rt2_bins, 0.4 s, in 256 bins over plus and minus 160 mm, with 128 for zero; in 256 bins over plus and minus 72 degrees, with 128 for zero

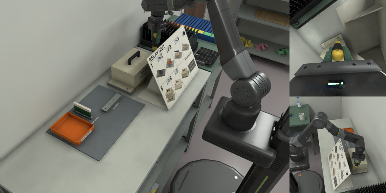R 628 -262 196, -1 0 -100, -92 40 1, 31. Base. Camera 74 901 934, 34 -66 -68, -87 -50 5

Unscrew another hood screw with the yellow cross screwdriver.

0 130 128 128 129 128 209 204 128 128 128
